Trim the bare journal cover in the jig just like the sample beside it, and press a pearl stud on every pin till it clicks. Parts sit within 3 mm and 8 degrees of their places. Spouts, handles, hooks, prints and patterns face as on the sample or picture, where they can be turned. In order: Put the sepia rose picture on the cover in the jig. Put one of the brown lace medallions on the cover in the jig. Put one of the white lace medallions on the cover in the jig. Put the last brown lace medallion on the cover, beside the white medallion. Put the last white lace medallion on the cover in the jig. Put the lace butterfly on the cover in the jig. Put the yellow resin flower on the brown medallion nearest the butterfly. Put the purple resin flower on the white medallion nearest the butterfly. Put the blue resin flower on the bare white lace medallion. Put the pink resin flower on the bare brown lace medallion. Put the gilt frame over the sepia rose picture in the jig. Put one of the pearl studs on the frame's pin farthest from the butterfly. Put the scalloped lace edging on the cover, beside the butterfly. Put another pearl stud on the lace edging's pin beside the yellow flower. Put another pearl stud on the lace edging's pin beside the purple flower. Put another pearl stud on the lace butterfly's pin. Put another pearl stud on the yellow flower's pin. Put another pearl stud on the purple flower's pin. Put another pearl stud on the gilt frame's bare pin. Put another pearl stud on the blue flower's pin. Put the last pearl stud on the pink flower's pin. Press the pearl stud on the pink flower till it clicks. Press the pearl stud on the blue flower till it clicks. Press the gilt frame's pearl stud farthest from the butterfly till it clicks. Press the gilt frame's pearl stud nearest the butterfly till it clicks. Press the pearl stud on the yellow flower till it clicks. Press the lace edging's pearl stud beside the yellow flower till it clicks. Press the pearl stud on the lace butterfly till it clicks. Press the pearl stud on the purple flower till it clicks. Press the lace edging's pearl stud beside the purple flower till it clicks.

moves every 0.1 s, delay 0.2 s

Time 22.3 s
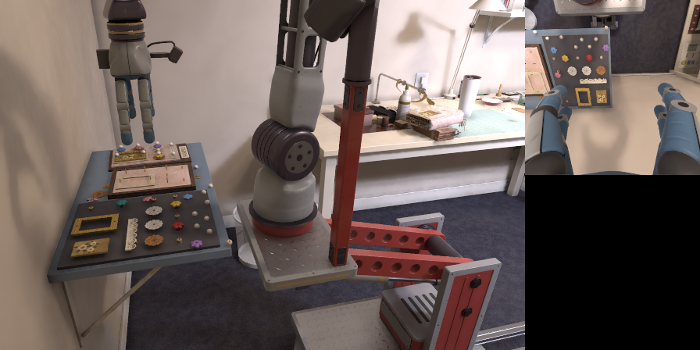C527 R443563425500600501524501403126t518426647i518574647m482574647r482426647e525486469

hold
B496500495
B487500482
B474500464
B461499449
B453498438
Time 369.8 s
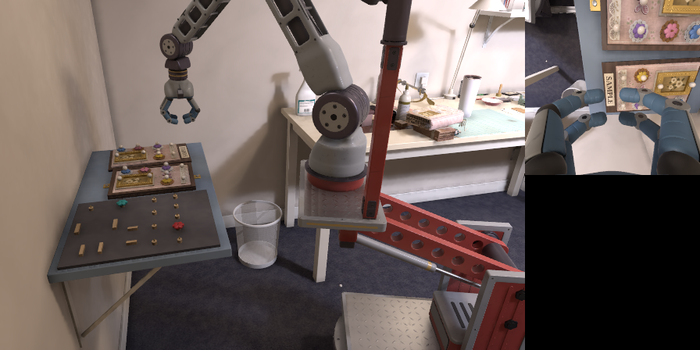C527 R436610567495600506403497475018t518483631i518517631m482516630r482484630e504490526

R542509533496514500500
R542510533496514500500
R543511531496514501500
R544511529496514501500
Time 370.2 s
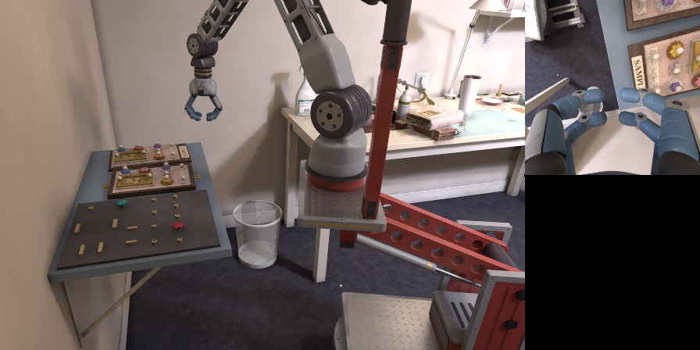C527 R454612580496600500400496496018t518483631i518517631m482516630r482484630e511489533

R545511527497514501500
R546513526497514501500
R547513524497515501500
R546512522497514501500
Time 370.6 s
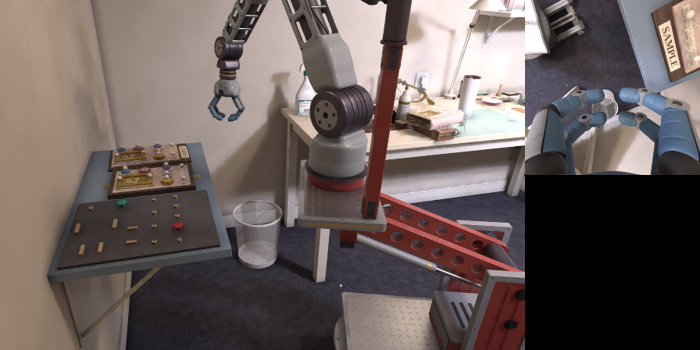C527 R472617592494600495402494517018t518483631i518517631m482516630r482484630e518489542

R541510518498513501500
R534509513499511501500
R525507508499508501500
R518505506499505500500
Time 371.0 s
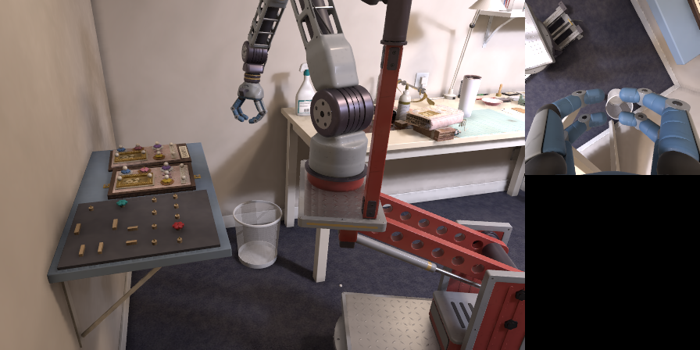C527 R491622601490599492407493537018t518483631i518517631m482516630r482484630e527490549

R510503503500502500500
hold
hold
hold
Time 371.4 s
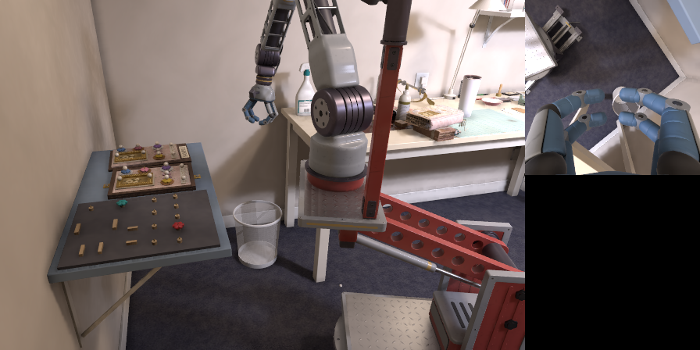C527 R500624604488599492411493544018t518483631i518517631m482516630r482484630e531491552

hold
R499503500e499503500
R499507500e498507500
R499511500e497510500
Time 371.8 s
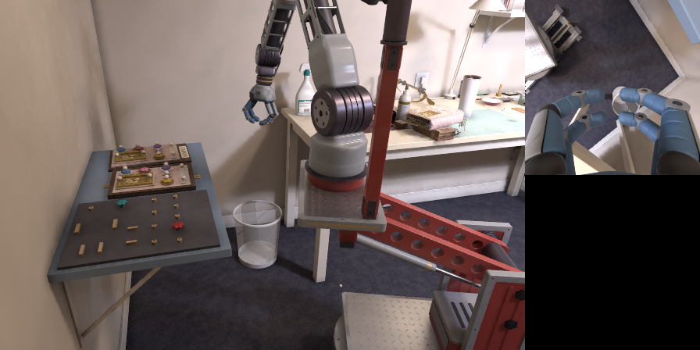C527 R500624604488599492411493544018t518483631i518517631m482516630r482484630e531490552

R500513500e497513500
R499517500e497516500
R499520500e496519500
R500523500e496521502
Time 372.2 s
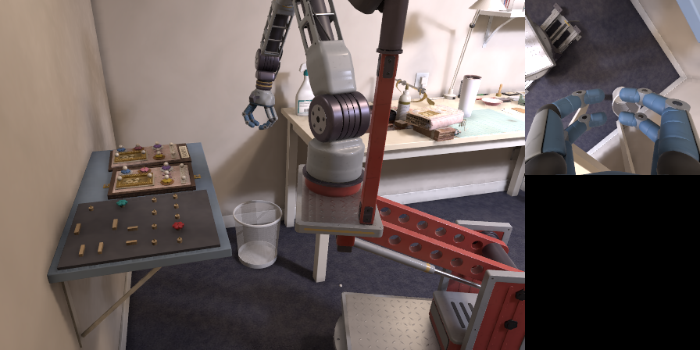C527 R499630604488599492411493544018t518483631i518517631m482516630r482484630e530494552

R500526500e496522504
R500524500e496521502
R500522500e497521501
R501520500e498520499
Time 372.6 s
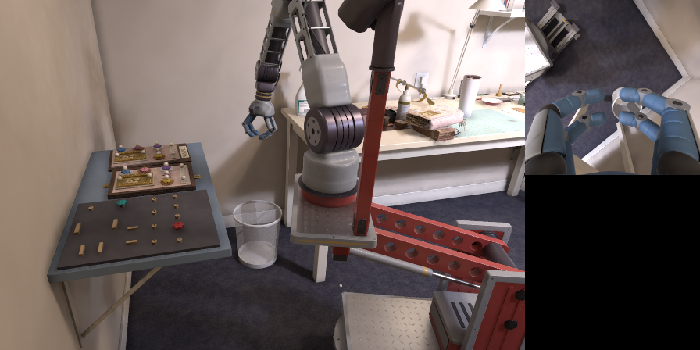C527 R499640604488599492411493544018t518483631i518517631m482516630r482484630e528503553

R501522500e498521500
R500522500e498521500
R500522500e498521501
R500520500e499520500
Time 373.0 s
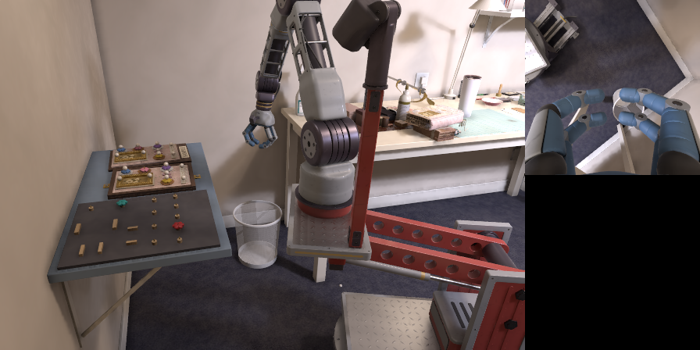C527 R499649604488599492411493544018t518483631i518517631m482516630r482484630e527512553

R500519500e499520499
R500521500e499521500
R501521500e499521500
R501522500e499521501
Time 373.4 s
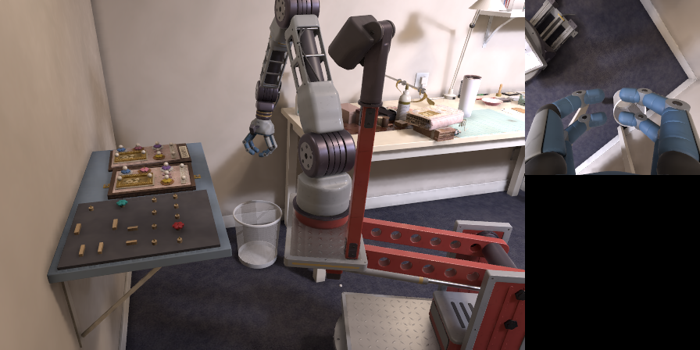C527 R499658604488599492411493544018t518483631i518517631m482516630r482484630e526521553

R500521500e499521500
R500521500e500521500
R501520500e500521499
R501521500e500521500
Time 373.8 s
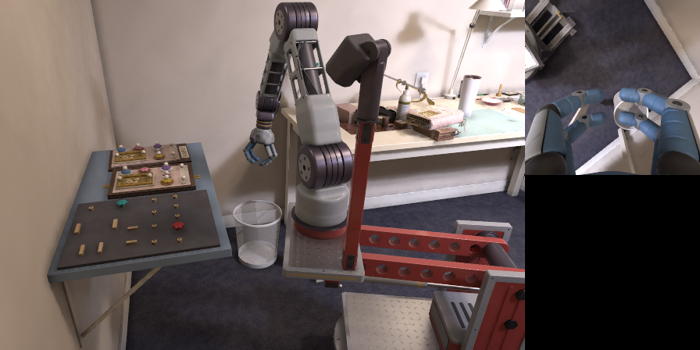C527 R499667604488599492411493544018t518483631i518517631m482516630r482484630e526530553

R500521500e500521500
R500521500e500521500
R500520500e501521499
R501521500e501522500
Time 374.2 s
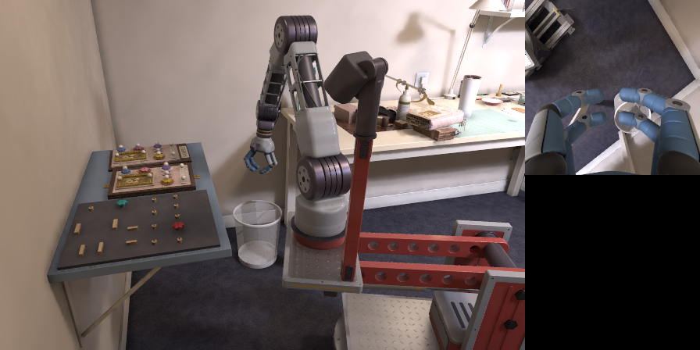C527 R499676604488599492411493544018t518483631i518517631m482516630r482484630e526538553

R501521500e501522500
R500520500e501521499
R500521500e501521499
R500522500e501522500
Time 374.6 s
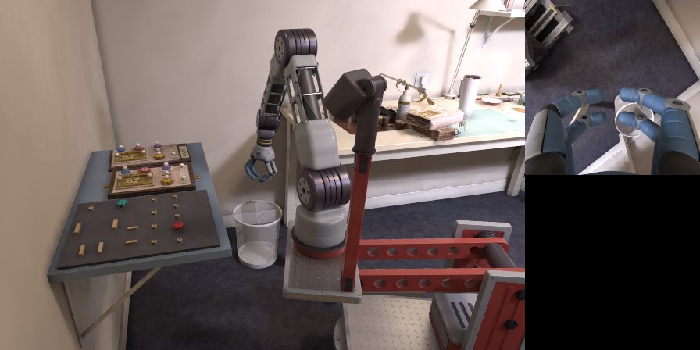C527 R500685604488599492411493544018t518483631i518517631m482516630r482484630e526548553

R500522500e502522500
R500521500e502522499
R501520500e503522499
R500521500e503522499
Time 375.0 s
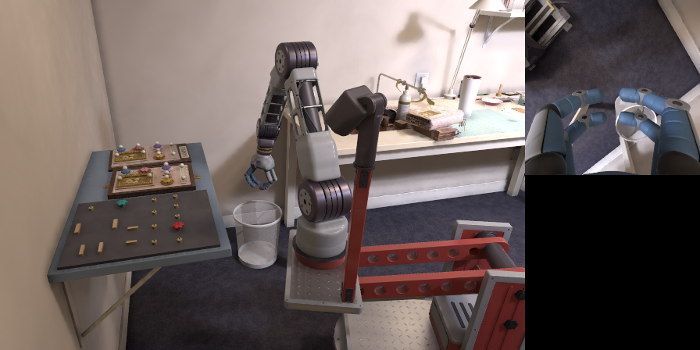C527 R500694604488599492411493544018t518483631i518517631m482516630r482484630e527557553

R500522500e502523500
R500522500e503523500
R500522500e503523500
R500522500e503523500
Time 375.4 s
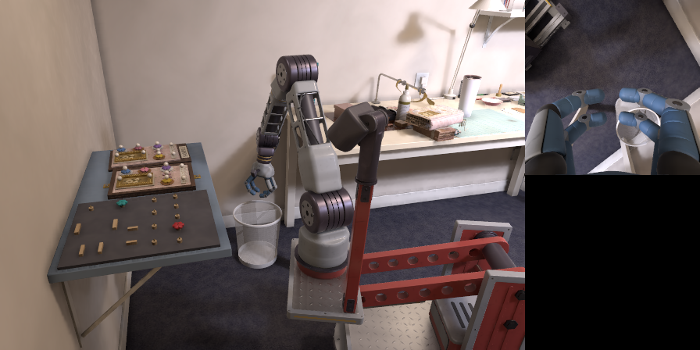C527 R500703604488599492411493544018t518483631i518517631m482516630r482484630e528566553

R500521500e504522499
R500518500e504521498
R500515500e505519496
R499512500e504516497
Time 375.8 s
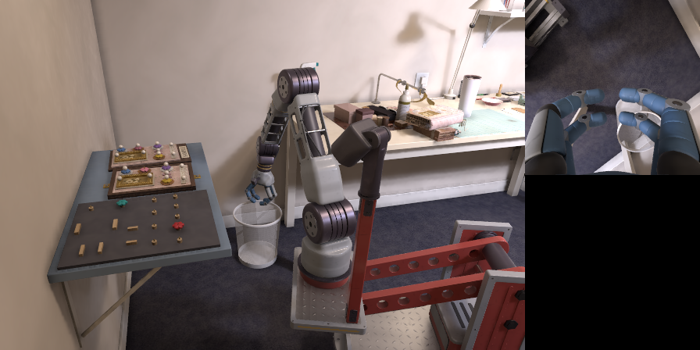C527 R500712604488599492411493544018t518483631i518517631m482516630r482484630e530576553

R499509500e502511499
R499505500e500505500
hold
hold
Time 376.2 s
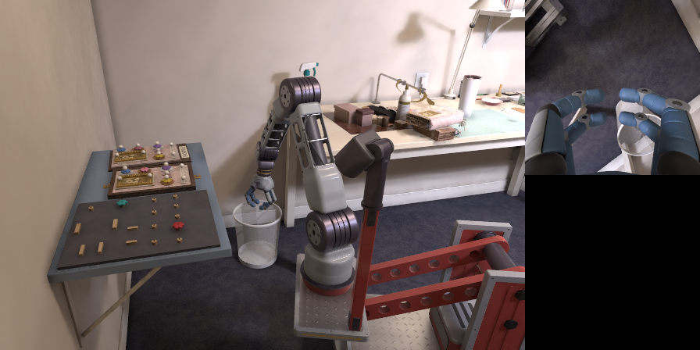C527 R500716604488599492411493544018t518483631i518517631m482516630r482484630e531583551

hold
R502509498498502502500
R503519495497503504500
R506529493496504506500
R509536492496506508500
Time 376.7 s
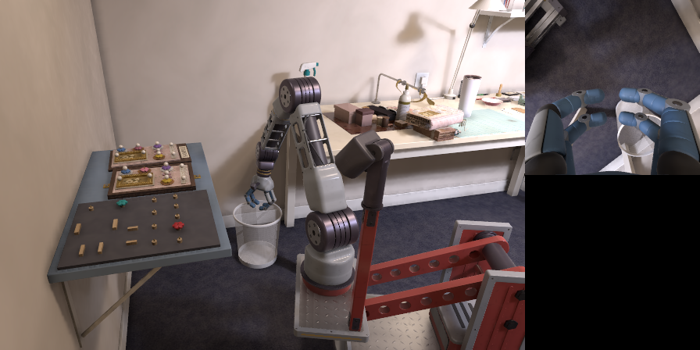C527 R500718603487599492411492545018t518483631i518517631m482516630r482484630e531584552

R514543492496509508500
R520547492496511507500
R526547493497511505500
R530546495498512503500
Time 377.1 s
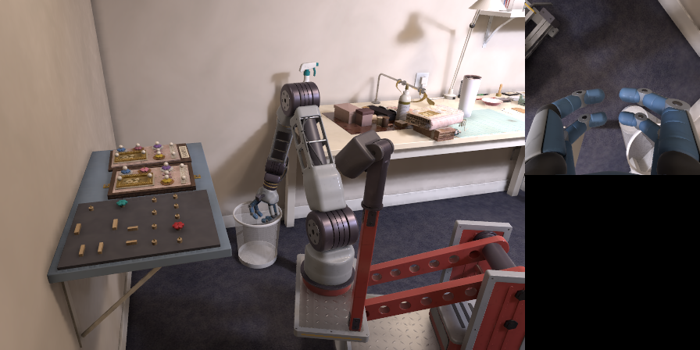C527 R503732600476596487417486554018t518483631i518517631m482516630r482484630e533590563

R533543496498512501500
R536541496498511500500
R538538496498510499500
R539537497498510498500
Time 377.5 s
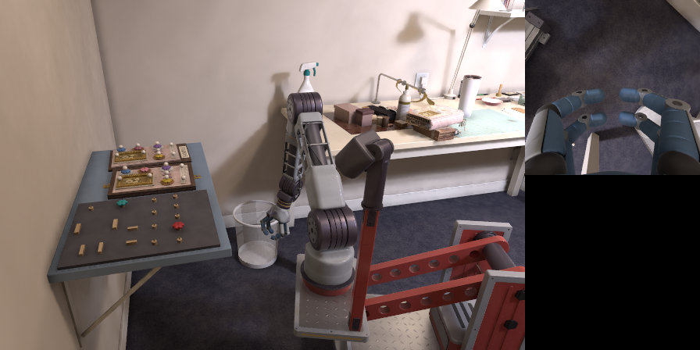C527 R514752597469594488428484568018t518483631i518517631m482516630r482484630e539602577

R540536499497510497500
R541535501497509498500
R542534503497509499500
R542533504498509499500
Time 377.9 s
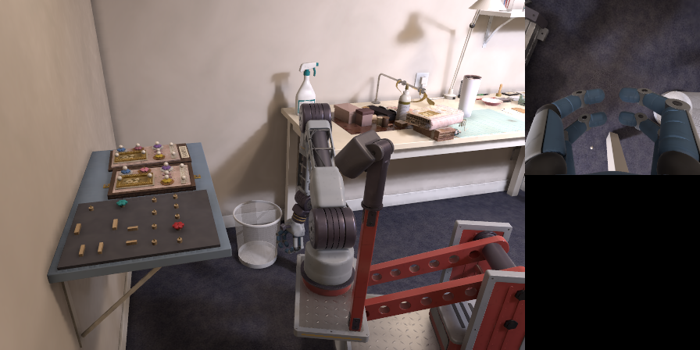C527 R531768596469594489439488578018t518483631i518517631m482516630r482484630e551615588

R543532506498508500500
R543532508498507500500
R543532509498507500500
R543531509499507500500
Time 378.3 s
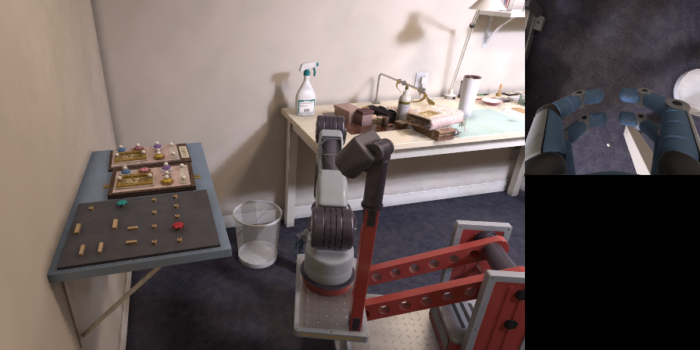C527 R549782597468594490449492586018t518483631i518517631m482516630r482484630e567629594

R543531509499507501500
R542532510499506501500
R542532512499506500500
R541532514499506499500
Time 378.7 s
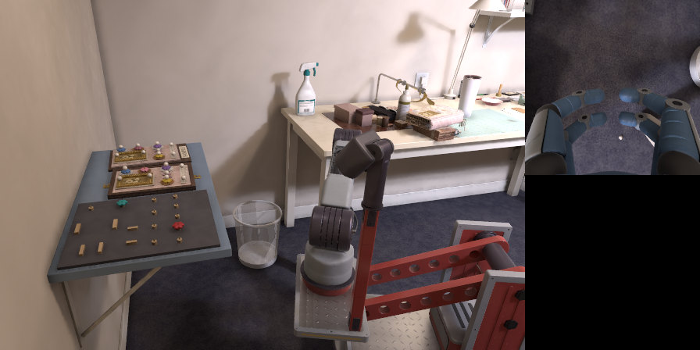C527 R567795601465593491458493591018t518483631i518517631m482516630r482484630e585643596

R538534516499505498500
R535535520499504497500
R530535525499504497500
R525535530499504496500
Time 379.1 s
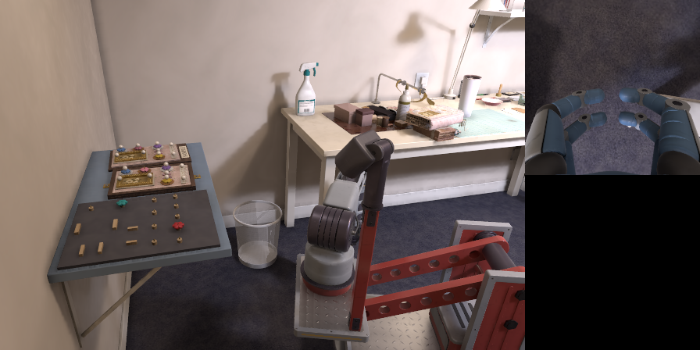C527 R584809606465593492465495594018t518483631i518517631m482516630r482484630e598658594

R519532532500504495500
R513528532501503495500
R508522527501502495500
R504517521500502496500
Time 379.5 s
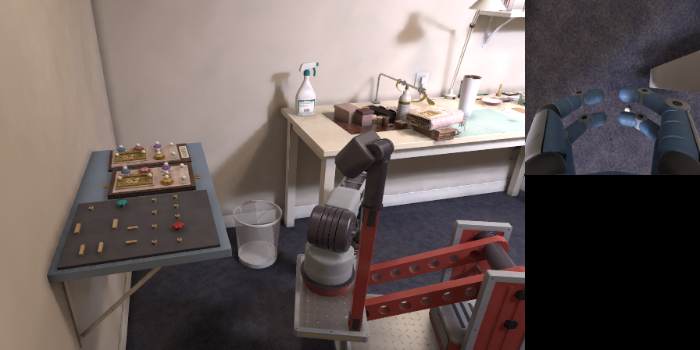C527 R596824618469595492471499596018t518483631i518517631m482516630r482484630e600676594

R502511515
R501506508501501499500
R501502503501500499500
hold
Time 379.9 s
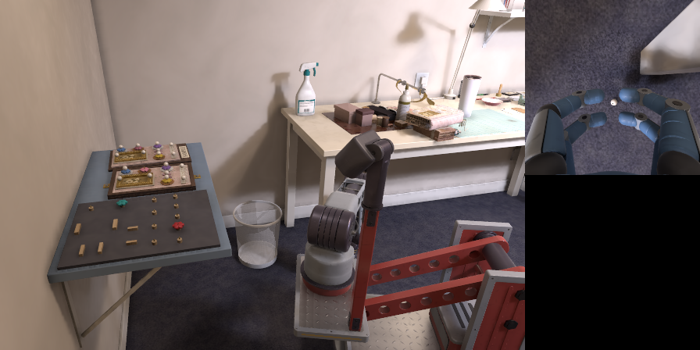C527 R598831627474596492473501596018t518483631i518517631m482516630r482484630e597686594

R499500500
hold
R500500500
hold
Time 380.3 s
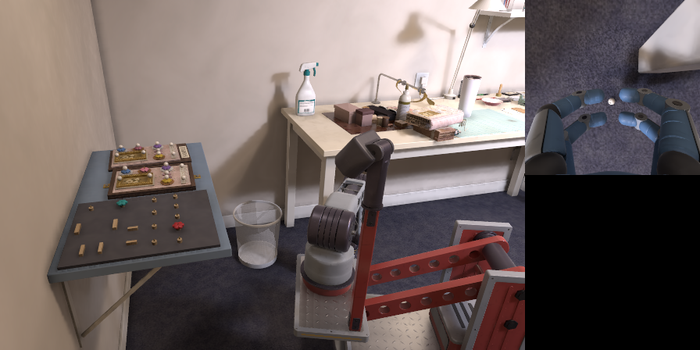C527 R598832628475597493473500596018t518483631i518517631m482516630r482484630e597687594

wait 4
R499509499
R499517498
R499522498
R499520499
